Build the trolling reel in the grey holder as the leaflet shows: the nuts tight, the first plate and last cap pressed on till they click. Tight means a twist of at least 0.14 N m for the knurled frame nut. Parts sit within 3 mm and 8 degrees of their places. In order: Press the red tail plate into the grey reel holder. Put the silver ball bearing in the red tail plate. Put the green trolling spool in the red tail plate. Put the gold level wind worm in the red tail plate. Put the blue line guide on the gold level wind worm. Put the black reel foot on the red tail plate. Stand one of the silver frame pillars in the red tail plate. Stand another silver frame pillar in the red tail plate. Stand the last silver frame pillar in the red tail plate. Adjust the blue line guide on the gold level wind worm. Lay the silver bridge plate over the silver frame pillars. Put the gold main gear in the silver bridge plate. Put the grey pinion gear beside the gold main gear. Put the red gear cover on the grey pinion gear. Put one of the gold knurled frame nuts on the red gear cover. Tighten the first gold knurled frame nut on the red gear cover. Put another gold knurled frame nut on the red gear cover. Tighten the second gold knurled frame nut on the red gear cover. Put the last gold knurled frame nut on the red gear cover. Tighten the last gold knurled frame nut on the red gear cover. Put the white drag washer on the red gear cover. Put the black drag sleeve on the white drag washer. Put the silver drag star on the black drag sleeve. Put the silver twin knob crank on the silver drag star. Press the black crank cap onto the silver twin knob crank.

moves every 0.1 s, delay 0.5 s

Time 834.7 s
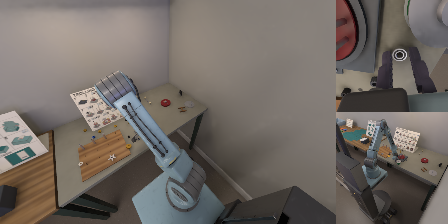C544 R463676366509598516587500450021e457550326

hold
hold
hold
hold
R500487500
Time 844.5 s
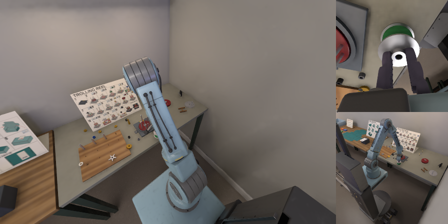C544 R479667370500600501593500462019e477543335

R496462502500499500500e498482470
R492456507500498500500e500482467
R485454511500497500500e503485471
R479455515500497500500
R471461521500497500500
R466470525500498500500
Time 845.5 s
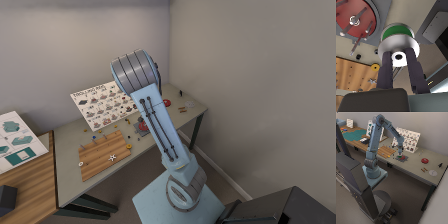C544 R469639377500600501594500467019e477533317

R491516506
R498515502
R501509500
hold
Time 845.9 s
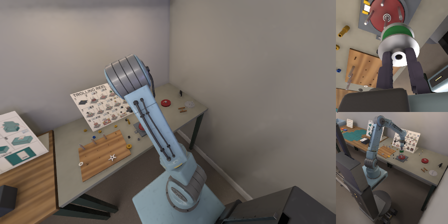C544 R455635388500600500595500469019e470539322

hold
hold
R500503500
R500506500
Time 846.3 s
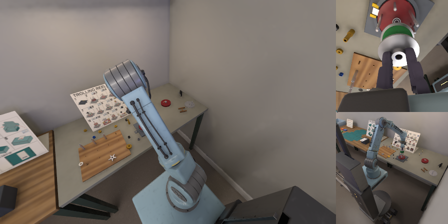C544 R453641390499600501595501470019e468542325

R500507500
R500505500
R500504500
R500505500
R500509500
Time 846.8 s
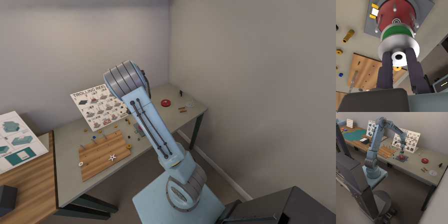C544 R453641390499600501595501470019e467542325

R500514500
R500522500
R500527500
R500525500
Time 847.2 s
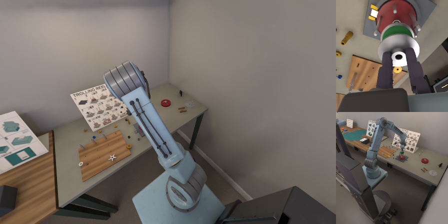C544 R453644390499600501595501470019e467543326

R500518500
R500511500
R500507500
hold
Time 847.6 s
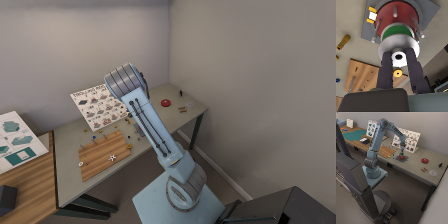C544 R453651390499600501595501470019e464547330

hold
hold
R500500500500500500510
R500500500500500500506
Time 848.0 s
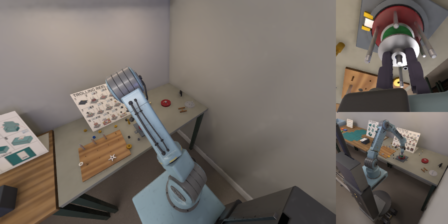C544 R453659390499600501595501470019e463550333

hold
hold
hold
R499499500
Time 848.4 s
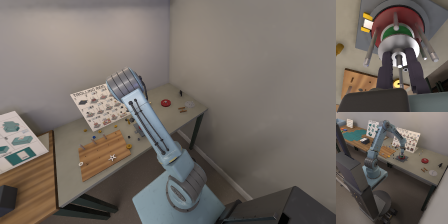C544 R453659390499600501595501470020e463550333

R498492500
R499482500
R498476501
R493477502500499500500
R481483504500499500495
R465489508500499500500
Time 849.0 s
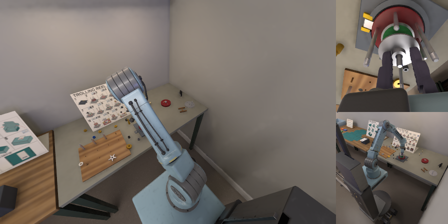C544 R452659390499600501595501470025e463550332

R452498512500498499500
R447508513500497499500
R451517512500497500500
R458524510
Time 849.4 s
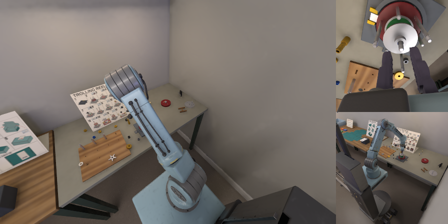C544 R450649390499600501596501470025e464547328

R471526507500499500500
R484523504
R495515501500499501500
R500507500
